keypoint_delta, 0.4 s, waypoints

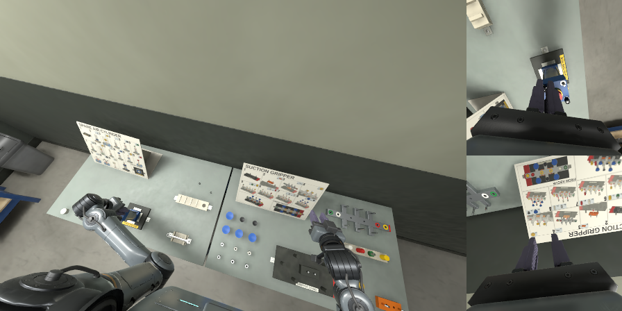R 343 678 57, 18 71 68, -97 1 26, 30. L -547 821 91, 0 100 1, -67 1 -74, 9. Base. Head 15 64. Camera 992, 0 90 44, 100 0 0

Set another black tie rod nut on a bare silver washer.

R500500500 L498500499481500498518500498 B500500500 E500500
